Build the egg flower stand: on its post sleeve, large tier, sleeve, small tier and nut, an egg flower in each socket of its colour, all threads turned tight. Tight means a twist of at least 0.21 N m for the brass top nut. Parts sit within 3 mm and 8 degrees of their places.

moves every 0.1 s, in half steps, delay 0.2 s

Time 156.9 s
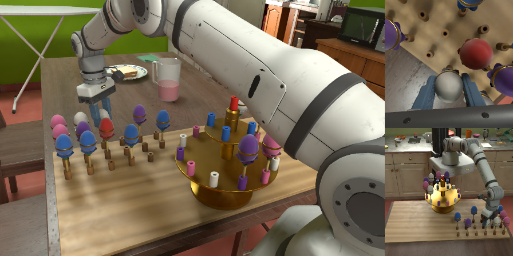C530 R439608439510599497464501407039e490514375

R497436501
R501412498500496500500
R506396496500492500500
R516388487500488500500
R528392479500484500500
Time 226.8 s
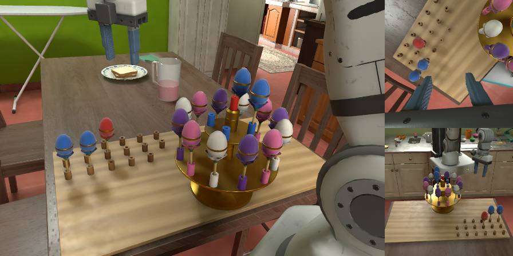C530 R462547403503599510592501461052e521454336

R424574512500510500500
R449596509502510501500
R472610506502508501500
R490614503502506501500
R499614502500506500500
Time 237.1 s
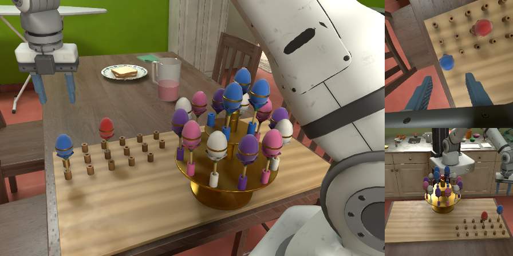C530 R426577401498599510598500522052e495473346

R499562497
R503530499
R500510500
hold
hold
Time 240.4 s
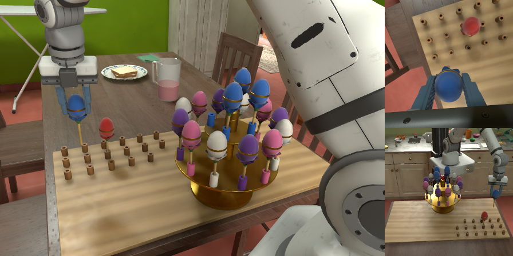C530 R439578401497599511597500525040e499470346

R605440502
R605440502
R605442502
R606444505
R606446505
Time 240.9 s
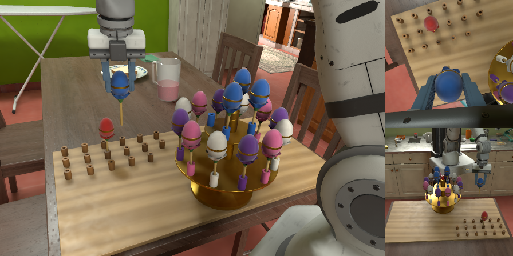C530 R465562402497599511597500525040e519455338

R608448505
R604450504
R589462504
R569472505
R564480507
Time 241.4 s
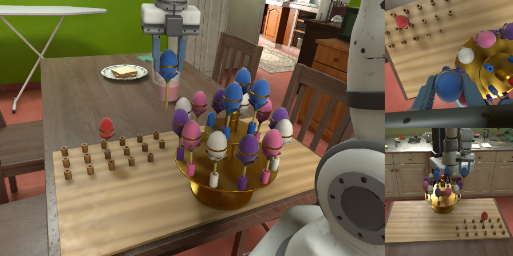C530 R492549403497599511597500525040e537447328

R569484507
R582494506
R585510505
R560526505
R529534503
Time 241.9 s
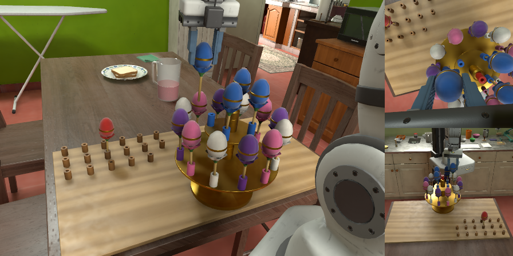C530 R511546404497599511597500525040e545445322

R508526501
hold
hold
hold
R497510501501500498500
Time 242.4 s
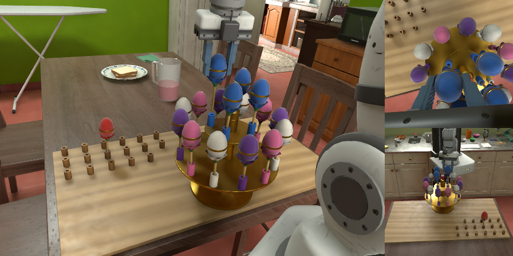C530 R517551404498599511597499525040e546445323

R497520501
R498532499503500499500
R501538498504500502500
R503538497503500503500
R503530497503500503512
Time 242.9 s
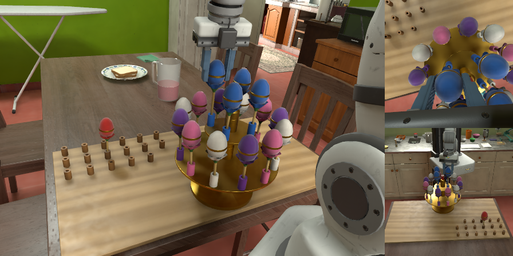C530 R516556404499599512597498525040e545445325

R501516498
hold
R500500500
hold
hold
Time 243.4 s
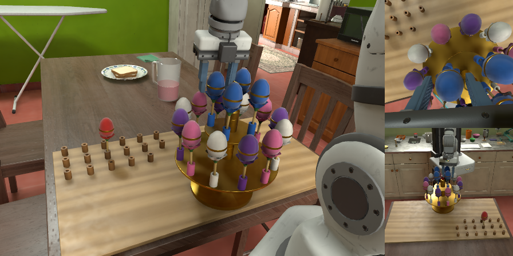C530 R517561404497599514597500525052e544446327

hold
R500480500
R498454499
R496426500
R488416504
R477434510
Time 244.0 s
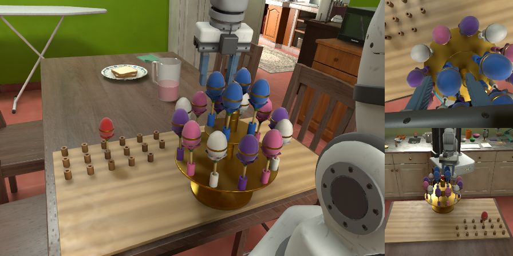C530 R517555404497599514597500525052e545445324

R462464513
R447490517
R433502522
R417510529
R402512533
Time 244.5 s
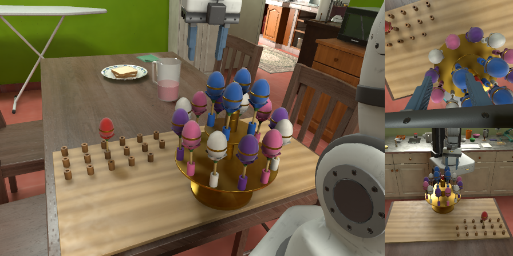C530 R508544407497599514597499525052e545445322

R393514534498500499500
R391516533
R391518533
R393518534499500502500
R394520532
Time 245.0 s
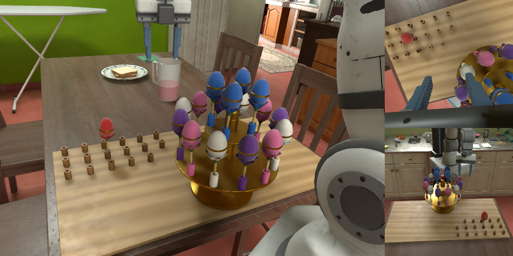C530 R482547415498599513597499525052e532450335

R394522532499500502500
R396528531
R402538529
R421562524499500502500
R441586517
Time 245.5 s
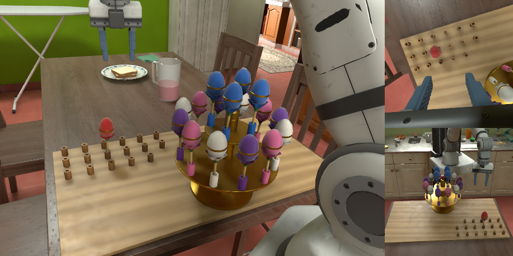C530 R455553423498599512597499524052e515462348

R468604509
R486608503500500500500
R498610499
R502604501
R502586501
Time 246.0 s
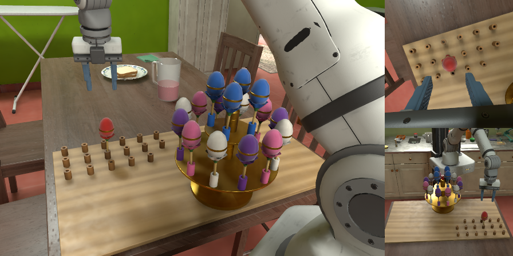C530 R444577426498599511597500524052e503476358

R502558501
R500528500
R501510498
hold
hold
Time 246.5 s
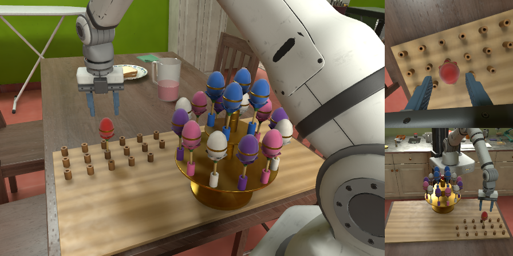C530 R445593426497599511597500524052e499483363

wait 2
R500514500
R498530499499500502500
R498550499
R498560499
R501556498
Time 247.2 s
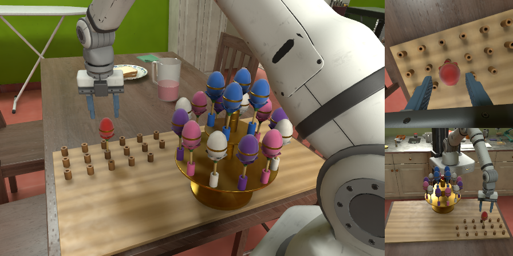C530 R444596426497599511597500524052e498485363

R498540499
R500518500
R500506500
hold
R501500498500500500483
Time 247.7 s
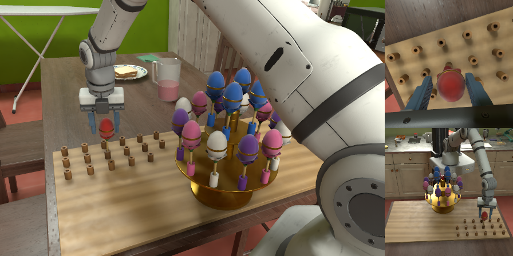C530 R444608426497599511597501524052e495491366

hold
R500498500
hold
hold
hold
hold
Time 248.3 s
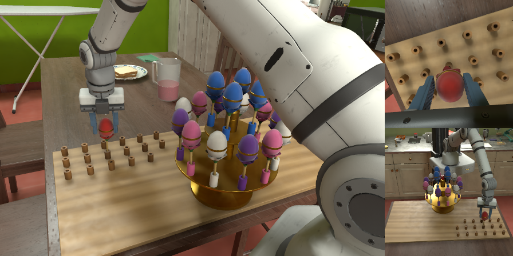C530 R444608426497599511597501524041e496491366

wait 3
R499490502
R497476503
R497450503
R499426502
R500402500
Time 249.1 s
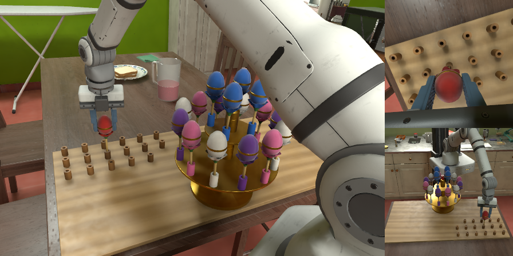C530 R444605426497599511597501524040e496490366

R501390498
R500384500
R502384501
R509386499
R519388495
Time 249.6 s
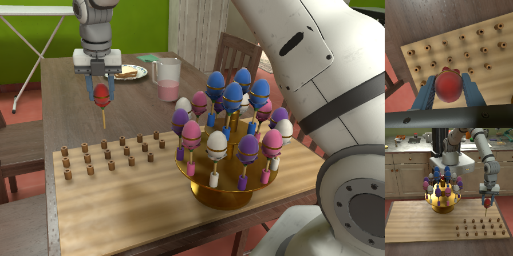C530 R444579427496599511597501524040e501479360

R541396491
R560408486
R581424481
R595436480
R600446478
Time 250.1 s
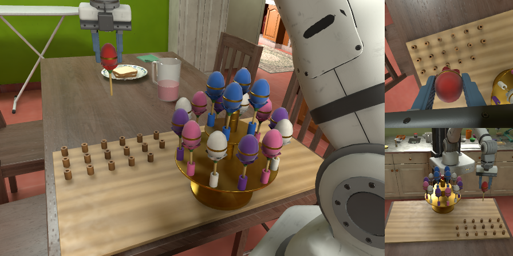C530 R453553424496599511597501524040e511466352

R602452477
R603454475
R604452473
R602452473
R600454472
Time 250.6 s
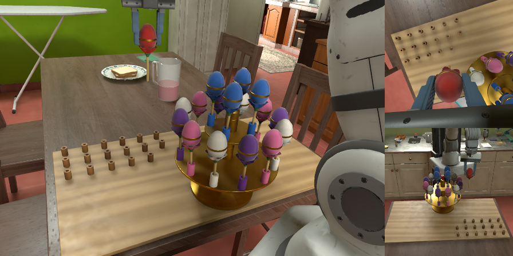C530 R478540419496599511597501524040e528453340

R601454470
R602454468
R594456467
R582462469
R563472474
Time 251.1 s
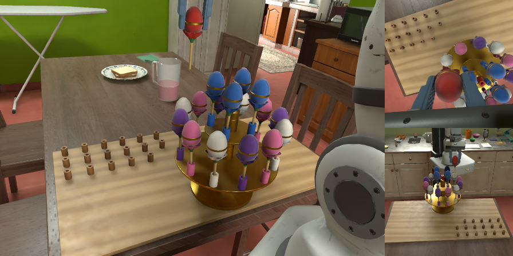C530 R504528411496599511597501524040e543445325

R550482479
R556494473
R568508467
R562540469
R543568479
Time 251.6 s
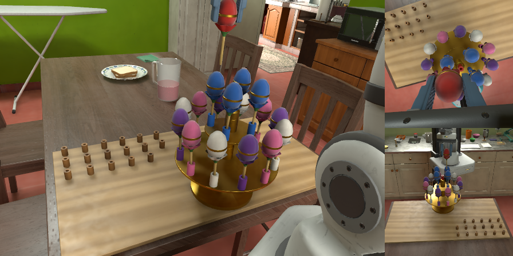C530 R521523404497599511597500524040e550443313

R521570491
R508550497
R503524499
hold
hold
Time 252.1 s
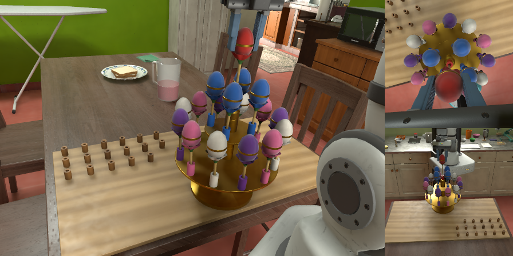C530 R529537400497599511597500524040e551443310

hold
R500510500
R500522500
R501534498
R502538496504500502500
R502538496
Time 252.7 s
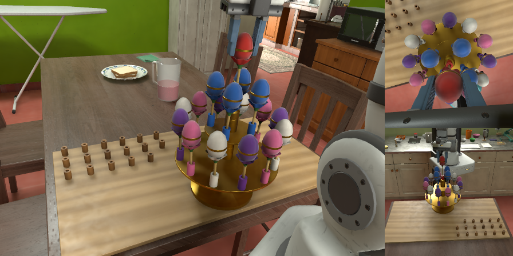C530 R529539400497599511597500524040e551443311

R502530496504500502512
R501518498
hold
hold
hold
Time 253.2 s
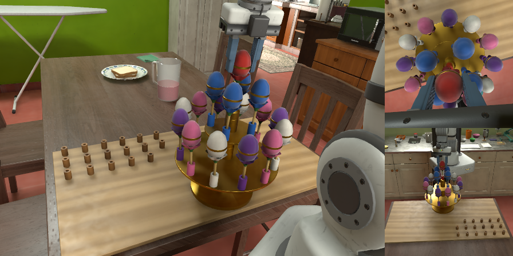C530 R529547400496599513597501524040e551443313

hold
hold
hold
R500480500
R500458500
R500428500498500499500
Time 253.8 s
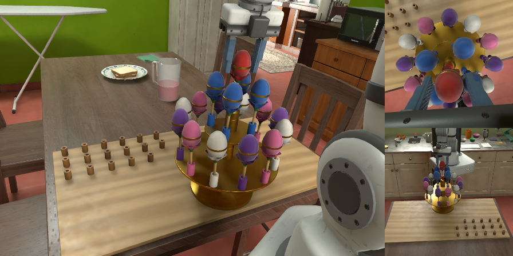C530 R529547400496599513597501524052e551443313

R496414498496500498500
R484428496494500498500
R472454495494500498500
R460484497494500498500
R452504500494500500528
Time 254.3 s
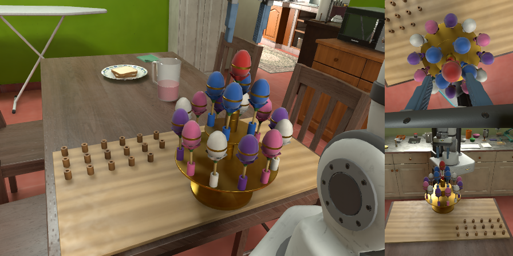C530 R527530399497599511597500524052e552443308

R435514510492500499500
R418514525492500499500
R410510541491500496500
R415506549492500499500
R434504544494500500500
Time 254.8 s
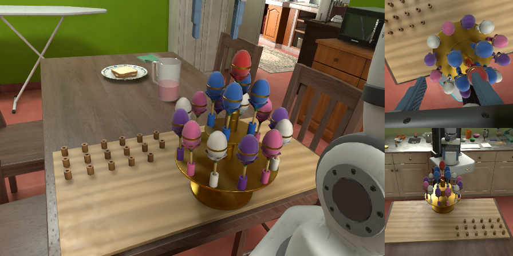C530 R511531402499600504597500524076e548443316

R457504532
R479502515
hold
hold
hold
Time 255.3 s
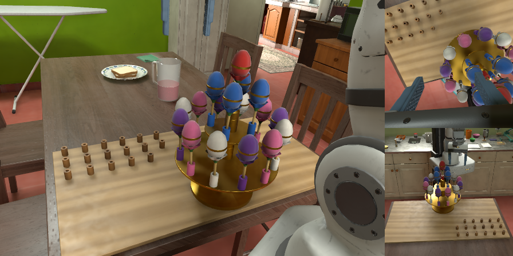C530 R499532410500600500597500524080e539447330

R500500500
hold
hold
hold
hold
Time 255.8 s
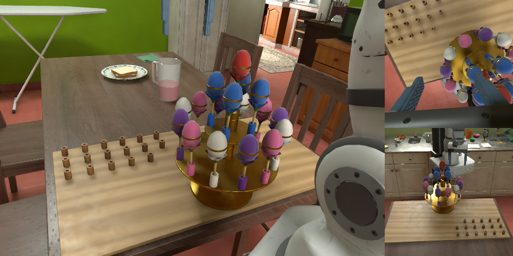C530 R499532410500600501597500524080e539447330

hold
hold
hold
hold
hold
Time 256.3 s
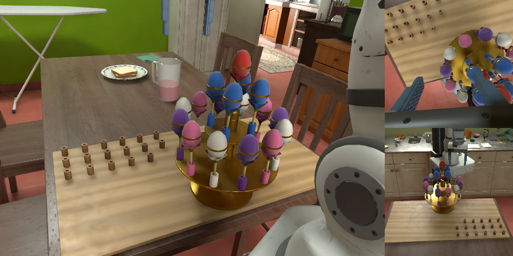C530 R499532410500600501597500524080e539447330

done
